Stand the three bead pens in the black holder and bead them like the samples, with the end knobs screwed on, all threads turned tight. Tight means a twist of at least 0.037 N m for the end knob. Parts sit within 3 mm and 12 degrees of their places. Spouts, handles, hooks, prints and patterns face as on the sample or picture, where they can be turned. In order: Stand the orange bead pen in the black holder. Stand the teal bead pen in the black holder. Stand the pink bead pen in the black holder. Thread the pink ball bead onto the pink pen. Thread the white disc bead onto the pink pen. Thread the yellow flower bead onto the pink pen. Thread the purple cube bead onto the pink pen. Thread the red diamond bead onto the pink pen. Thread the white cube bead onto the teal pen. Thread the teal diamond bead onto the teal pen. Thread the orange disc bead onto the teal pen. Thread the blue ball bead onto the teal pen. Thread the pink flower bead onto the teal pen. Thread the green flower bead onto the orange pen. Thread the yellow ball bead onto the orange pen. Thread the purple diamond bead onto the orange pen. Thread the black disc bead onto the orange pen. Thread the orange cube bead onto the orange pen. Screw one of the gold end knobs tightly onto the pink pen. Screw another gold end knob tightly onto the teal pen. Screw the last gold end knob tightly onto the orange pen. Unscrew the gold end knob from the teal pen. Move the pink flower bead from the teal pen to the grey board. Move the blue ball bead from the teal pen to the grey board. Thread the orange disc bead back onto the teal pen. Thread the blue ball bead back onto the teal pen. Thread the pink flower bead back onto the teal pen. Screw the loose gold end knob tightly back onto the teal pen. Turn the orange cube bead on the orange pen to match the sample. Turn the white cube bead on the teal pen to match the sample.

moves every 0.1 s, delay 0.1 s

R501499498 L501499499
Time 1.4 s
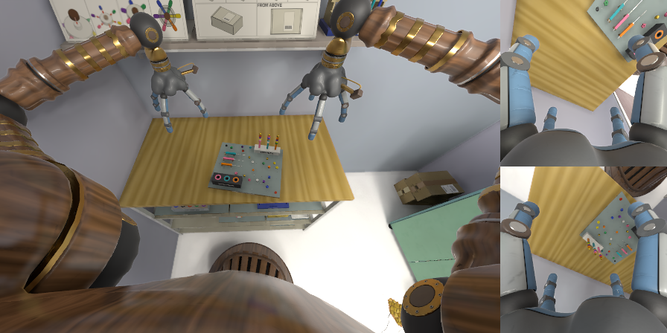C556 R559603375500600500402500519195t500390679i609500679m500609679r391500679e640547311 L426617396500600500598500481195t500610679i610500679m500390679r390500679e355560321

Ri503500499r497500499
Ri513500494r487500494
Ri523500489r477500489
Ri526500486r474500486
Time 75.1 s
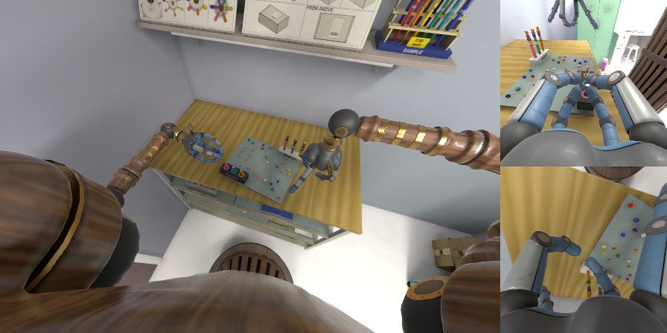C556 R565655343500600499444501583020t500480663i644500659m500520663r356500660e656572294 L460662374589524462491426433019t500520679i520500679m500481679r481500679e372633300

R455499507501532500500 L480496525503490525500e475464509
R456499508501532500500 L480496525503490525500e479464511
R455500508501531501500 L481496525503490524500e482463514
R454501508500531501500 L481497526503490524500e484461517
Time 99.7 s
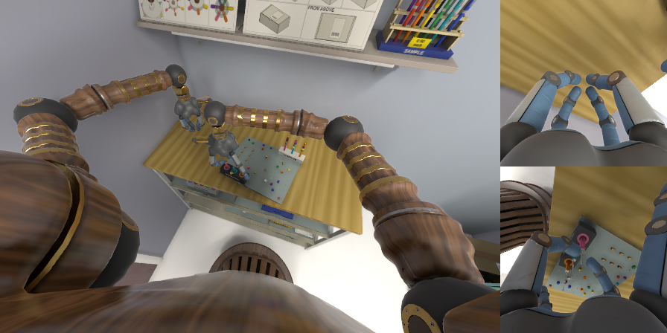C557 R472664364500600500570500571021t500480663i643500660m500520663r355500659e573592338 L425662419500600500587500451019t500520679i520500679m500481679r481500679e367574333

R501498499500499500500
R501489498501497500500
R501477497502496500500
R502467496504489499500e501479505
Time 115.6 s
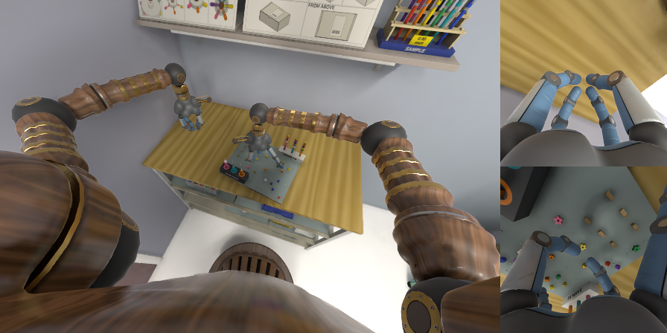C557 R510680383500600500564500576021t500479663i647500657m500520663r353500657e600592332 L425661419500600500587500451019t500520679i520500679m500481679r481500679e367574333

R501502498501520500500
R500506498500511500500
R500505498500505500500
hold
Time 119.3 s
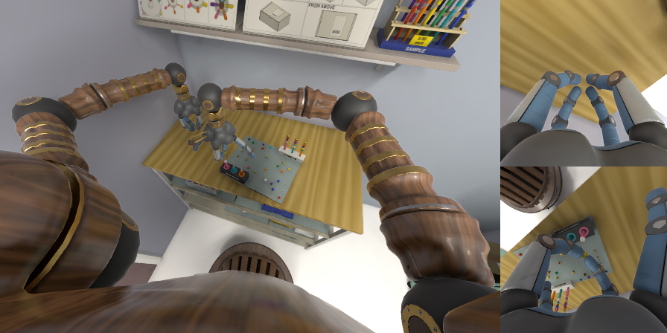C557 R471648363501600500515500599008t500486662i631500668m500514663r368500668e573575342 L425661419500600500587500451019t500520679i520500679m500481679r481500679e367573333

R502512496501519501500
R502511497500513501500
R501507499500504501500
R501506499
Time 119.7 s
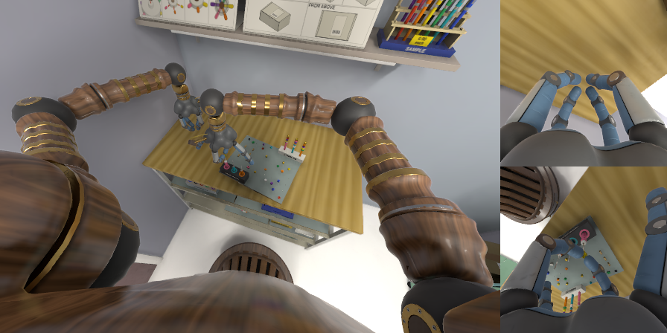C557 R471653363499600500533500594008t500486662i631500668m500514663r368500668e574579341 L425661419500600500587500451019t500520679i520500679m500481679r481500679e367573333

R501507499
R500510499
R500514499e495504500
R501514499e495504500
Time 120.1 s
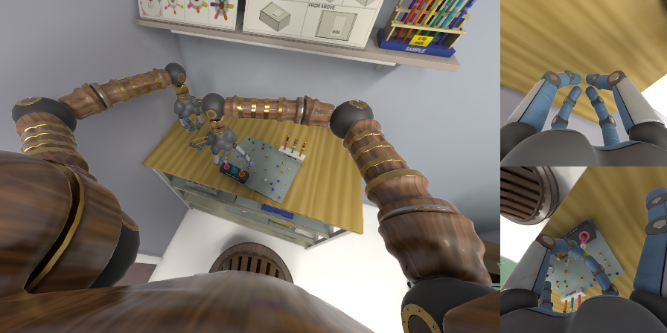C557 R471658363499600500533500594008t500486662i631500668m500514663r368500668e573581341 L425661419500600500587500451019t500520679i520500679m500481679r481500679e367573333

R501511499501500500500t500501499m500497498
R501508499t500501500m500499500
R501504499t500499500m500501500
Rt500498500m500502500
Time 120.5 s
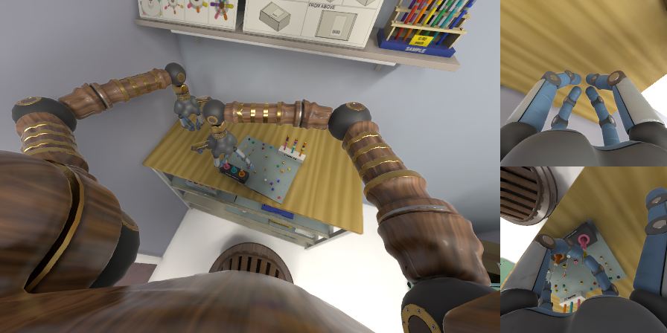C557 R471662363500600501533500594008t500486663i631500668m500514663r368500668e573583340 L425661419500600500587500451019t500520679i520500679m500481679r481500679e367573333

Rt500497500m500503500
Rt500495500i503500498m500505500r497500498
Ri509500494m500505500r491500494
Rt500497500i511500492r490500493
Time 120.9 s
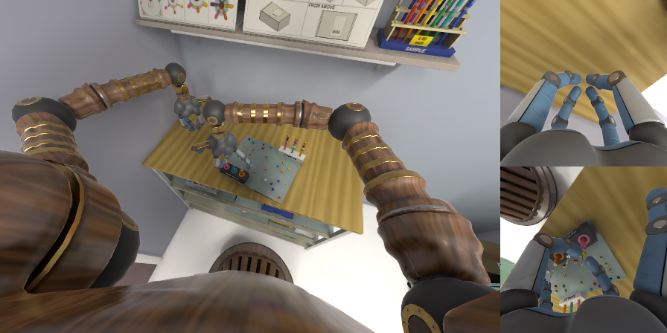C557 R471662363500600501533500594017t500481663i634500667m500518663r366500666e573583340 L425661419500600500587500451019t500520679i520500679m500481679r481500679e367573333

R501497499t500500501i510500492m500501500r491500493
R501485498t500501500i507500494m500499500r494500495
R502472498500501500500t500501500r495500496
R508465496500503500500e507483502
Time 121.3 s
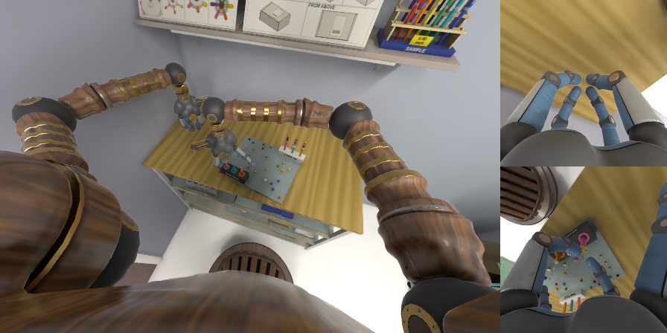C557 R472656363499600501533499594018t500481663i644500659m500519663r356500659e574580341 L425661419500600500587499451019t500520679i520500679m500481679r481500679e367573333

R517466493500504500500e514483501
R531479488499504500500i501500499e529491497
R545492485499505500500e540499493
R554502482499505500500e549504488
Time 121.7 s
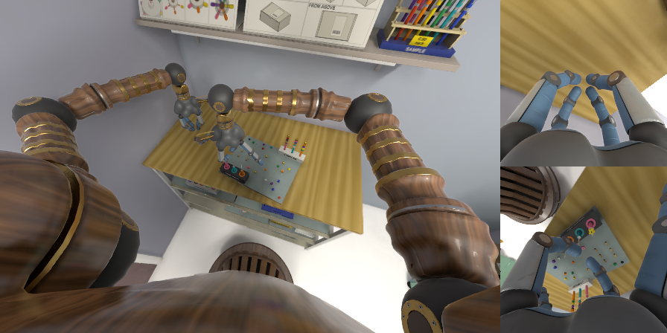C557 R485646359499600501540499592018t500481663i646500658m500519663r354500658e588575340 L425661419501600500587499451019t500520679i520500679m500481679r481500679e367573333

R557508480499505499500
R555518481499505499500
R551528481499505499500e546518478
R547536483500505499500e541517477
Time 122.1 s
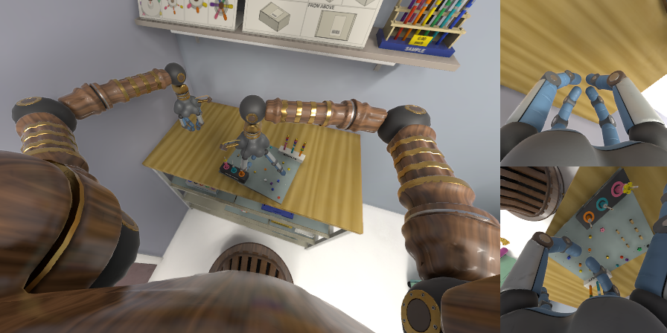C556 R508654351500600501547500588018t500481663i646500657m500519663r354500658e611581331 L425661419500600500587500451019t500520679i520500679m500481679r481500679e367574333

R543541485500504499500e538521475
R538544487499503500500e531524475
R532545488499502500500e523523478
R521538491e512519485
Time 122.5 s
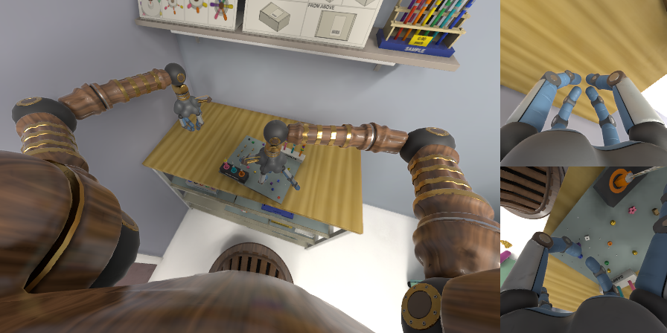C556 R525674346500600500551500586018t500481663i646500657m500519663r354500658e625590320 L425661419500600500587500451019t500520679i520500679m500481679r481500679e367574333

R511527495500501499500e504514492
R504514498e500506498
R501504499e499502500
hold
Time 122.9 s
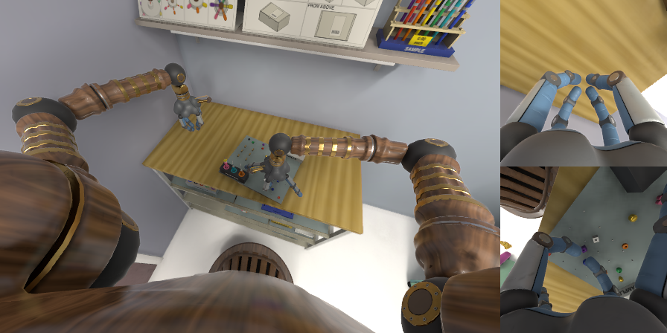C556 R528682345500600500552500586018t500481663i646500657m500519663r354500658e627594318 L425661419500600500587499451019t500520679i520500679m500481679r481500679e367574333

hold
R501505499
R501511499501500501500
R501512499
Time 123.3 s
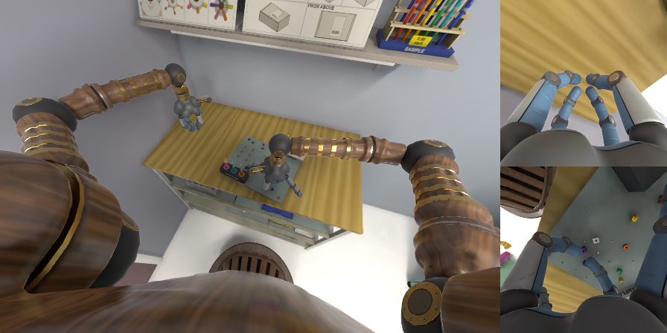C556 R528685345500600500552500586018t500481663i646500657m500519663r354500658e627596317 L425661419500600500587500451019t500520679i520500679m500481679r481500679e367574333

R501509499t500503500m500497500
R501505499t500505500m500495500
Rt500505500m500495500
Rt500505500m500495500
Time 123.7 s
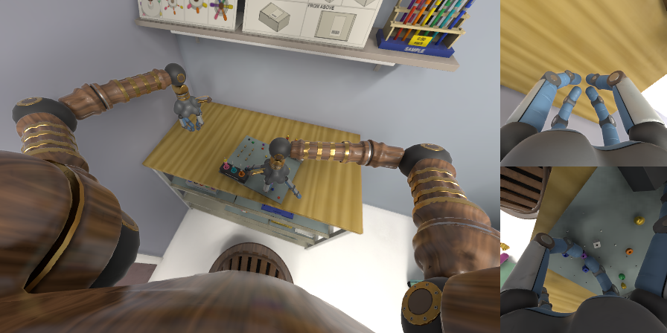C556 R528687345500600500552500586010t500486663i646500657m500515663r354500658e627598316 L425661419500600500587500451019t500520679i520500679m500481679r481500679e367574333

Rt500505500m500495500
Rt500501499i499500501m500497498r501500501
Rt500501498i496500504m500497497r505500504
R500498499i494500505m500497496r507500506
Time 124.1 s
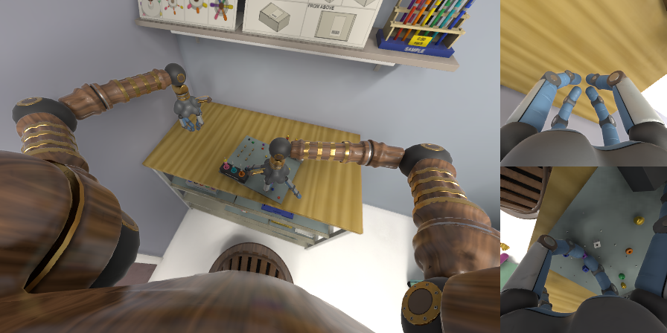C556 R528687345500600500552500586008t500487663i645500658m500514664r355500659e627598316 L425661419500600500587500451019t500520679i520500679m500481679r481500679e367574333

R497488500i492500506r507500506
R493475501i492500506r507500506e494486510
R484463504500499500500i493500505m499498499r505500504e487480517
R473455508r502500501e478480522
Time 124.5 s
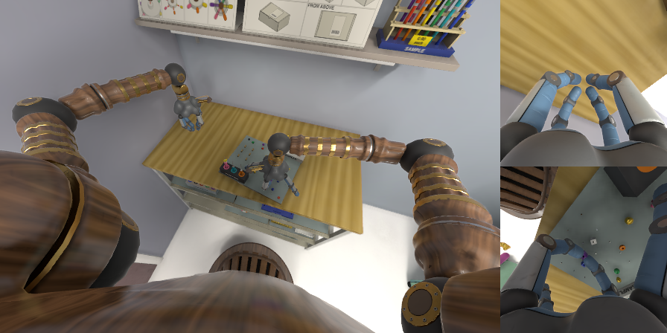C556 R524677346500600501551500586007t500486663i636500665m500513662r363500665e624592320 L425661419500600500587500451019t500520679i520500679m500481679r481500679e366574333

R466454510500499500500t500502498i496500503r499500499e470480525
R463457512500498500500e465480525
R459460513500498500500e460480525
R457464513500498500500t500501500m500498499e456481524
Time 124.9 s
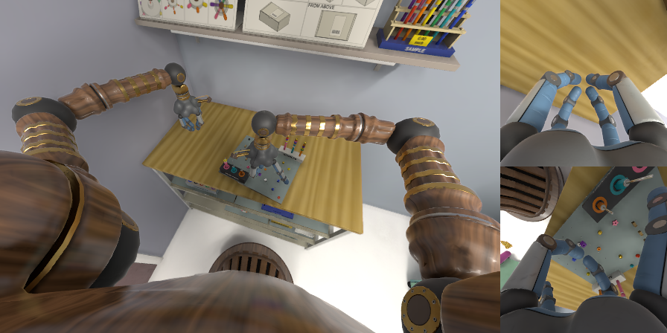C556 R507658352500600500549500587004t500488661i632500668m500512662r366500667e609583331 L425661419500600500587500451019t500520679i520500679m500481679r481500679e367574333

R453472514500498500500t500500501i514500490m500499501r488500490e454487521
R460481512t500503501m500497501e461493515
R480492505t500504501m500497501e480496507
Rm500496501e497500501
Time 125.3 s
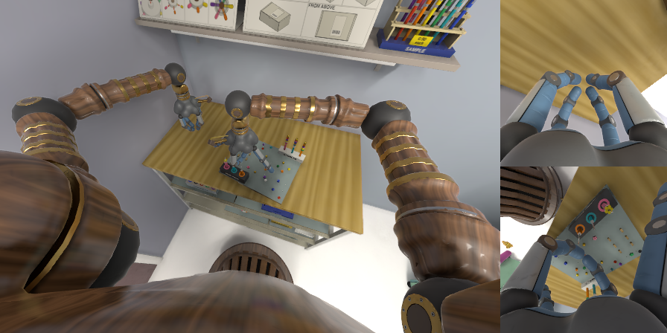C557 R491649356501600500548500588000t500491662i644500659m500510663r356500660e594578338 L425661419501600500587499451019t500520679i520500679m500481679r481500679e368574333

Rt500499500m500499499
R503499498500498500500t500499499m500499498
R505499498500490500500t500497500m500502499
R510499498500481500500t500493500m500507500
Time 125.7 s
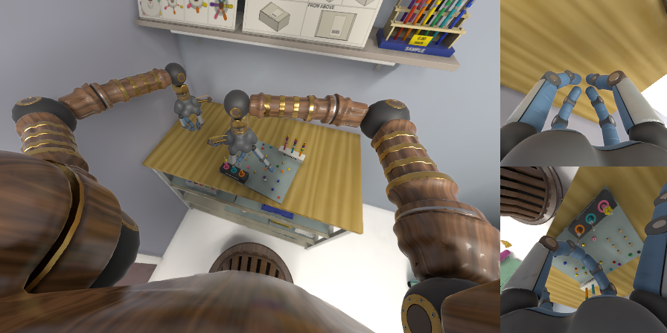C557 R492649356500600500542500591000t500490662i644500659m500509662r355500659e594578337 L425661419500600500587500451019t500520679i520500679m500481679r481500679e367573333

R517499497500473500500t500491501m500510501e515495496
R521499496500467500500t500493500e518493495
R523499497500465500500e519494494
R522500497500464500500e518494494
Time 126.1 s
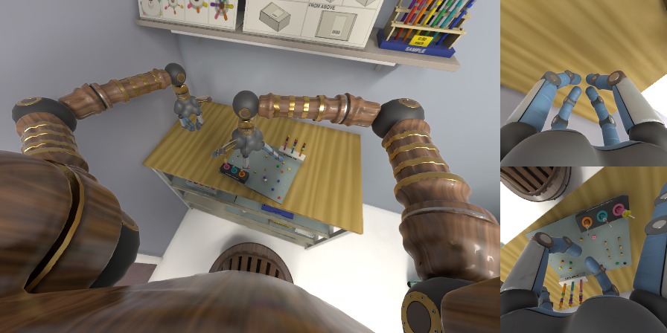C557 R501649355500600500495500600017t500481663i644500659m500518663r355500659e603575335 L425661419500600500587499451019t500520679i520500679m500481679r481500679e367574333

R521500497500464500500e516495494
R521502497500464500500e517497493
R522509497500465500500e517500492
R522519496500465500500e517505491
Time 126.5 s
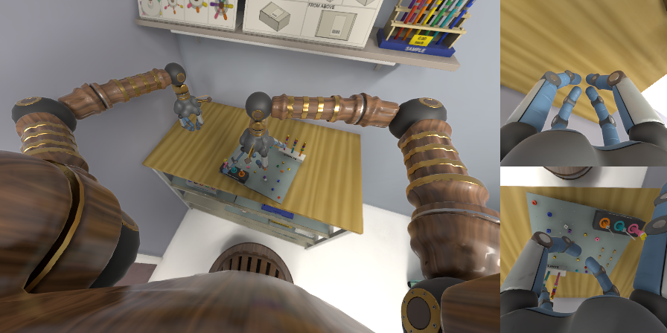C557 R510651355500600501442499582018t500481663i644500659m500519663r355500659e612573332 L425661419500600500587499451019t500520679i520500679m500481679r481500679e367574333

R520532497500467500500e512511492
R518543497500470499500
R516550498500475500500
R512549498500481500500e503522494
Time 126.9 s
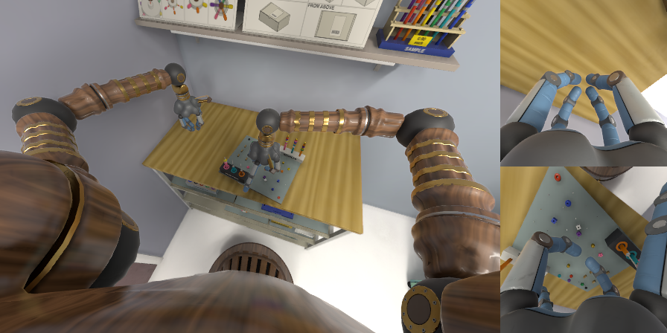C556 R518670354500600500412500547018t500481663i644500659m500519663r355500659e617581328 L425661419500600500587500451019t500520679i520500679m500481679r481500679e367574333

R508539498501488500500e499516497
R504526498501494500500
R502512498
hold
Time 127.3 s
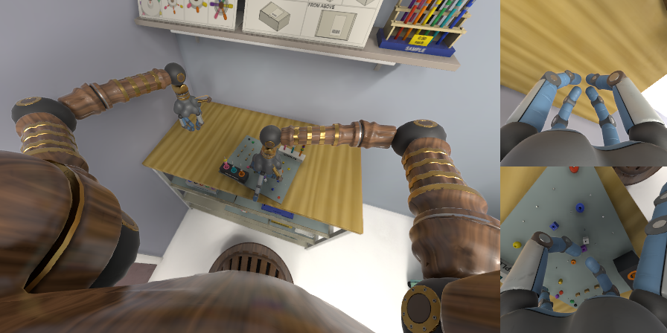C557 R520682354500600500406500535018t500481663i644500659m500519663r355500659e617586326 L425661419500600500587500451019t500520679i520500679m500481679r481500679e367573333

hold
R500505498
R500511498
R500511499
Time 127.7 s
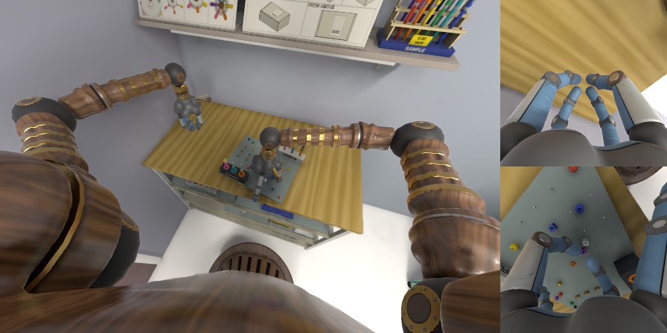C556 R520685354500600500407500536018t500481663i644500659m500519663r355500659e617588326 L425661419500600500587500451019t500520679i520500679m500481679r481500679e367574333

R501508499t500503500m500497500
R501505499t500505500m500495500
hold
Rt500505500m500495500
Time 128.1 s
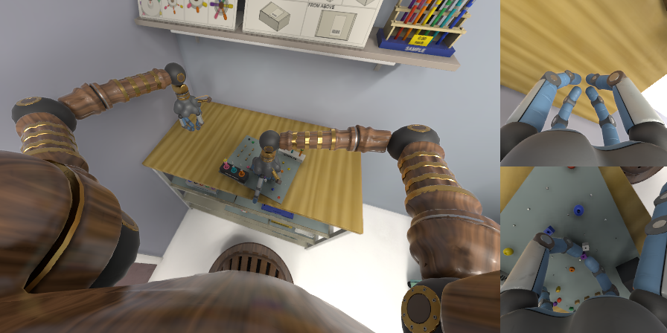C557 R520687354500600500407500536010t500485663i644500659m500515663r355500659e616589326 L425661419500600500587500451019t500520679i520500679m500481679r481500679e367574333

Rt500505500m500494499
Rt500501499i501500499m500497498r500500499
Rt500501498i498500501m500497497r502500502
Ri496500503m500497496r504500503
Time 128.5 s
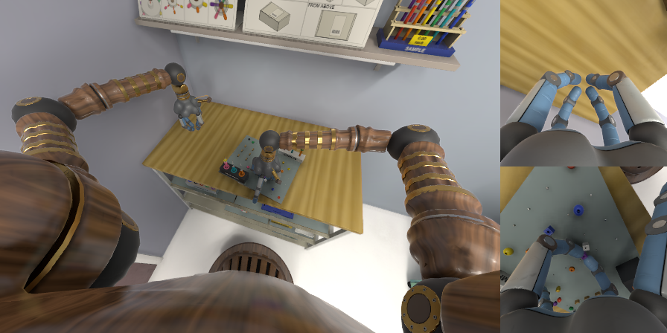C556 R520687354500600500407500536008t500486663i643500660m500514663r358500661e616589326 L425661419500600500587500451019t500520679i520500679m500481679r481500679e367574333

R500498499i496500503r503500502
R498485499500502500500m500498498r502500502
R495470500500506500500e498486505
R489457502500513500500i503500498r498500498e494481508
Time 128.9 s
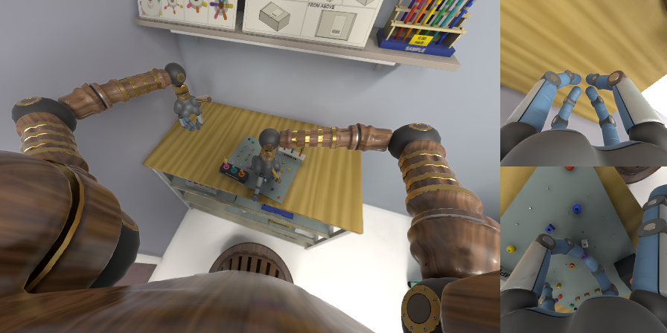C557 R518681354500600500408500540008t500486663i635500667m500514662r364500666e616586327 L425661419500600500587500451019t500520679i520500679m500481679r481500679e367574333

R481448503500519500500e488480511
R475447503499525500500e482483513
R472451504499529500500e475484515
R470459505500531500500e471487515
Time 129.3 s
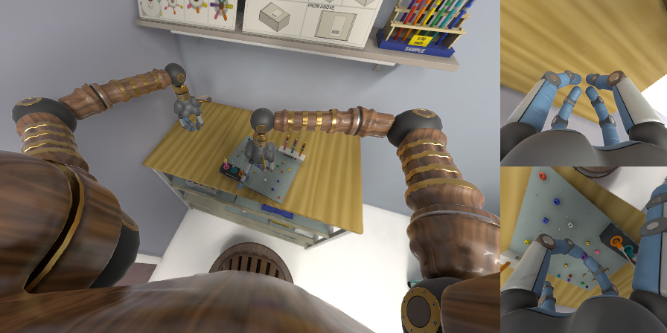C556 R508659356500600500429500570008t500486663i637500665m500514662r367500669e609578332 L425661419500600500587500451019t500520679i520500679m500481679r481500679e367574333

R467467506500533500500e469491514
R465480506500535501500e466497513
R465490506500536500500e466503511
R465496506500536500500e464505510
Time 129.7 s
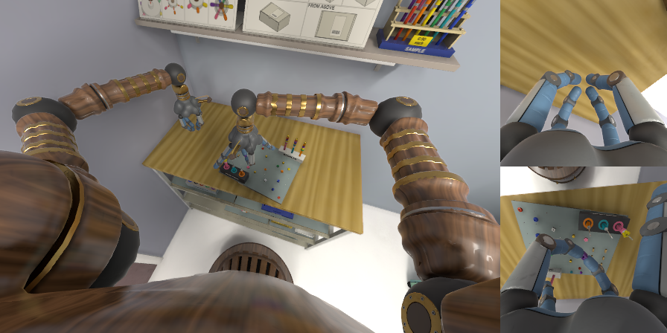C557 R493649359500600500475501597008t500486663i637500665m500514662r368500669e594575338 L425661419500600500587500451019t500520679i520500679m500481679r481500679e367574333

R465498506501536500500e465506508
R465500505501535501500e464505507
R467499505501533501500
R475499504501526501500
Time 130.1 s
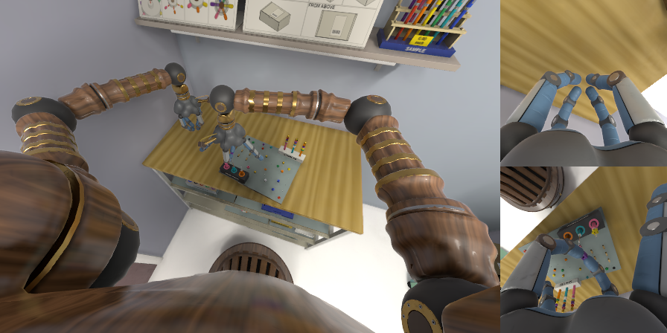C557 R477648362500600499529500596008t500486663i637500665m500514662r368500669e579577341 L425661419500600500587500451019t500520679i520500679m500481679r481500679e367573333

R483499502501518501500
R492499501501510500500
hold
hold
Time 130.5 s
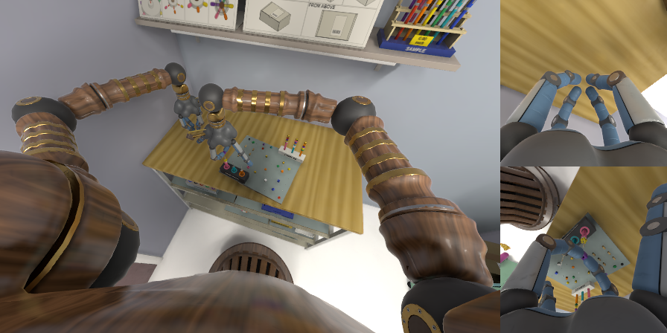C557 R472648363501600500546500589008t500486663i637500665m500514662r368500669e574578341 L425661419500600500587500451019t500520679i520500679m500481679r481500679e367573333

R501499498500499501500
hold
R501501499500499500500
R501507498500494500500
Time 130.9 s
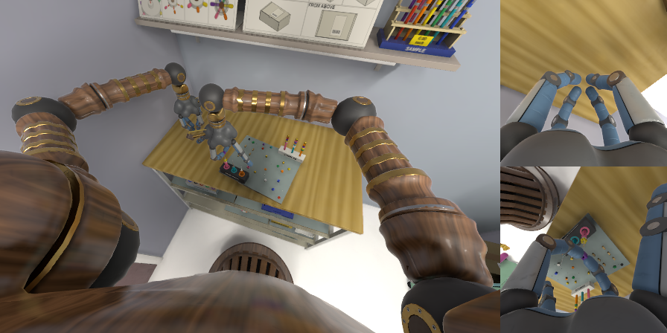C557 R472649363500600500545500589008t500486663i637500665m500514662r368500669e574578341 L425661419500600500587500451019t500520679i520500679m500481679r481500679e367573333

R500514498500490500500e498506499
R501513498500493500500e499505499
R501508499e497502500
R501505499e497502500
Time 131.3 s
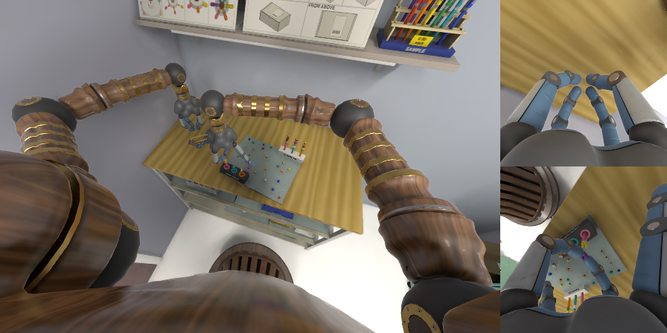C557 R472654363500600500536500593008t500486663i637500665m500514662r368500669e574580341 L425661419500600500587500451019t500520679i520500679m500481679r481500679e367574333

R500506499
R500513499
R501517499m500499500r495500497
R501512499t500500499r498500499
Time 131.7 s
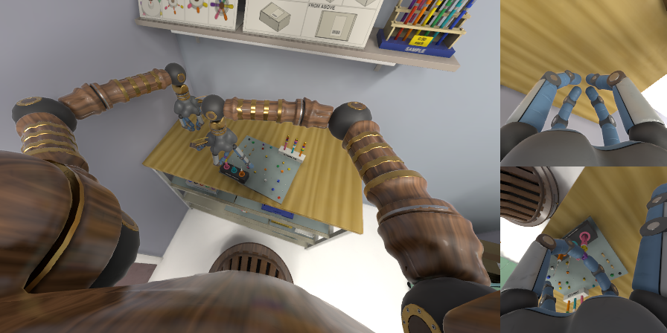C557 R472660363500600500536500593008t500486663i637500665m500514663r367500668e573583340 L425661419500600500587500451019t500520679i520500679m500481679r481500679e367574333

R501505499t500499500m500501500r501500500
Rt500498500m500501499r502500502
Rt500498500m500502499r503500502
Rt500497500m500503500r499500500
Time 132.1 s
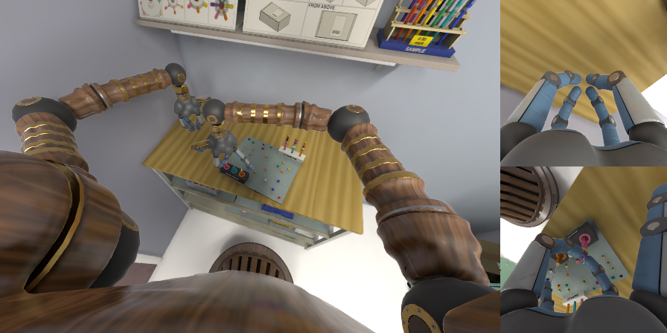C557 R472661363500600500536500593011t500485662i637500665m500515662r368500669e573584340 L425661419500600500587500451019t500520679i520500679m500481679r481500679e367574333

Rt500497500i501500499m500503500r498500499
R501497499t500497500i505500496m500503500r492500494
R501484499500497500500i506500495m500503500r490500492
R502471500500494500500i505500496r494500495e501484503
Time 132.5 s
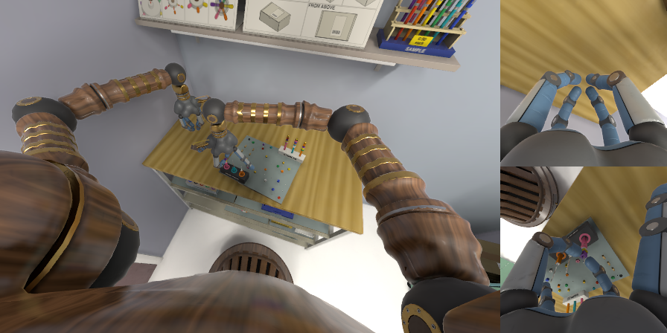C557 R472659363500600500534500594018t500481662i640500663m500518662r363500665e574583340 L425661419500600500587500451019t500520679i520500679m500481679r481500679e367574333

R508467504500489500500t500499500i505500495r495500496e505480503
R516470510500482500500i504500496r495500496e512483501
R528481520500477500500e519488499
R538494529500473500500i503500497r495500496e525493497
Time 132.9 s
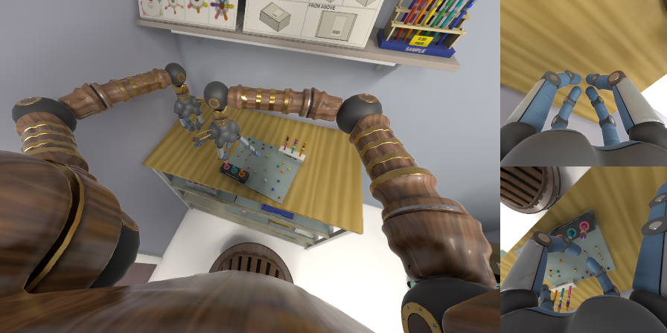C556 R479647369500600500509500600020t500480663i641500662m500520662r358500661e580575341 L425661419500600500587499451019t500520679i520500679m500481679r481500679e367574333

R543503533500472500500r496500496e528498495
R545508534500473500500e524501495
R544516533500475500500i503500497e522505494
R542526531501477500500i503500497e518510494
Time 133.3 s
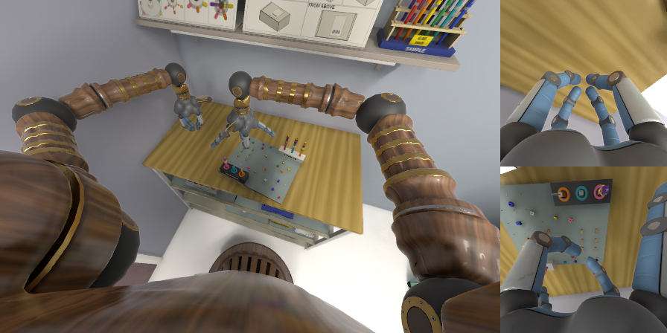C557 R498651384499600499467500595020t500480663i639500663m500520663r355500658e592575338 L425661419500600500587500451019t500520679i520500679m500481679r481500679e367573333

R539535529501479499500i503500497e513514494
R536541527501481499500i503500497e508519494
R532545524501483500500i505500496e505522494
R527546520501486500500e499522496
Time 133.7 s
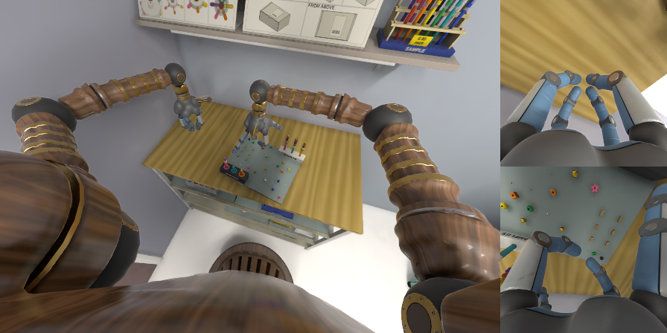C557 R514669397500600499440500580020t500480663i637500665m500520663r354500657e597583336 L425661418500600500587500451019t500520679i520500679m500481679r481500679e367574332

R518540512501491500500e496520497
R509529505502495500500i505500496e495516498
R504515501i504500496
hold
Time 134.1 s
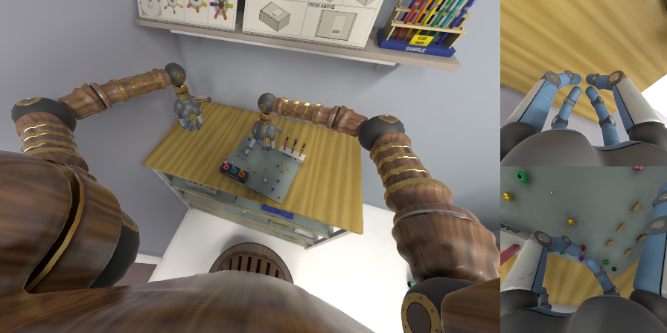C557 R519682401500600500433500574020t500480663i643500660m500520663r354500657e597589334 L425661418500600500587500451019t500520679i520500679m500481679r481500679e367573332

R500499499i504500496
hold
hold
hold
R501505498
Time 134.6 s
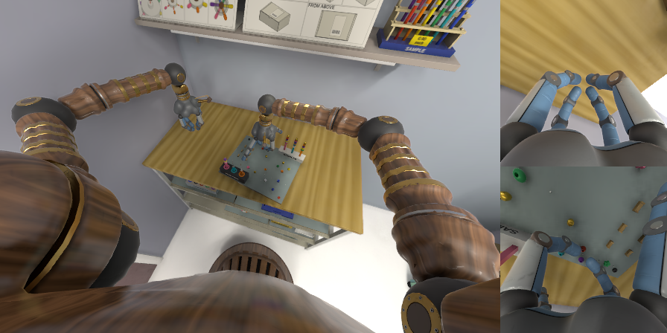C557 R519682401500600501433499574020t500480663i643500661m500520663r354500657e597589334 L425661418500600500587500451019t500520679i520500679m500481679r481500679e367574332

R502511497499500500500i505500496
R501512498
R500509499t500502500i503500497m500498500
R500505498t500505500m500495500
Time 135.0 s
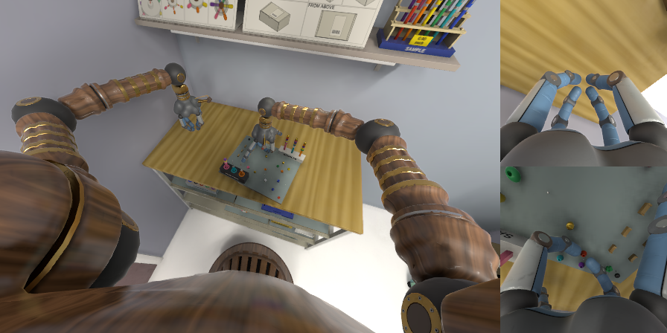C557 R519687401500600499433500574020t500481663i646500657m500520663r354500657e596592334 L425661418500600500587500451019t500520679i520500679m500481679r481500679e367574332

R501501498
Rt500505500m500495500
Rt500501500m500499500
R501499499t500501499i495500504m500497498r504500504
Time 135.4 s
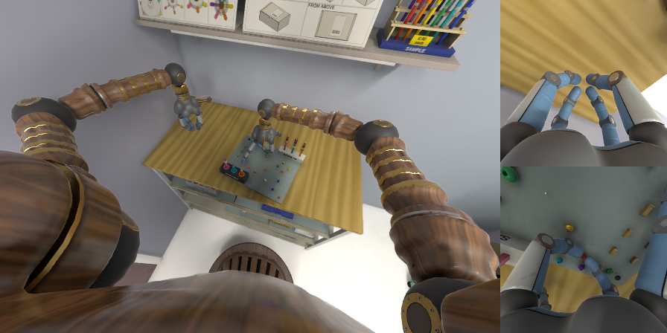C557 R519688401500600500433500574010t500485663i646500657m500515663r354500657e596592334 L425661418500600500587500451019t500520679i520500679m500481679r481500679e367574333

Ri493500506r507500506
Rt500502499i495500504r505500504
Rt500501500i502500499m500499500r499500499
Rt500500501i505500496m500501501r495500495
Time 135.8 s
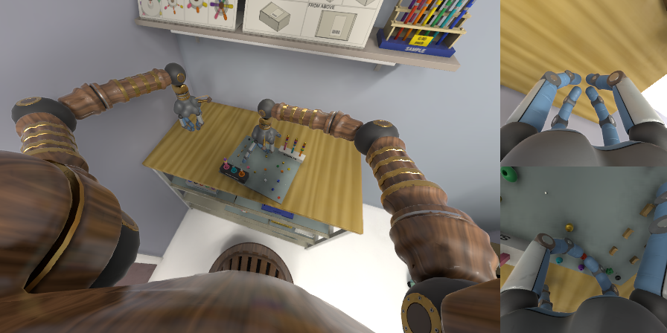C557 R519688401500600500433500574010t500485663i641500661m500515662r359500662e596592334 L425661418500600500587500451019t500520679i520500679m500481679r481500679e367574332

Rt500498500i505500496m500502501
Rt500497500m500503500
Rr498500499
hold
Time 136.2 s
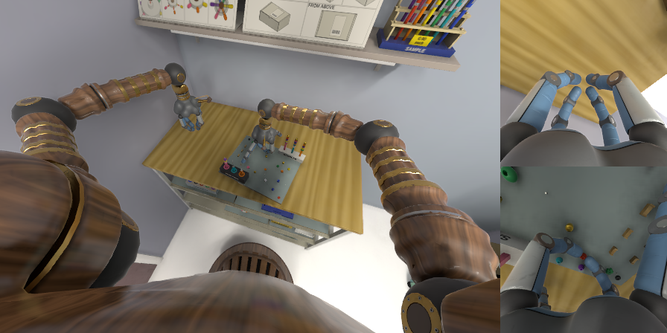C557 R519688401500600500433500574015t500483663i646500657m500517663r354500657e596592334 L425661418500600500587500451019t500520679i520500679m500481679r481500679e367574333

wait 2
R501500499
Rt500503500m500497500
Rt500505500m500495500
hold
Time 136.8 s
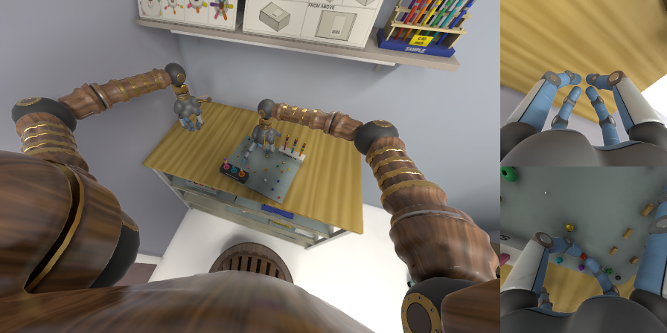C557 R519688401500600500433500574014t500484663i646500657m500517663r354500657e596592334 L425661418500600500587500451019t500520679i520500679m500481679r481500679e367574333

Rt500501499i499500501m500498499r501500501
Rt500501498i496500503m500497497r504500503
Rt500503498i494500505m500496497r505500505
Ri494500505m500496498r505500505
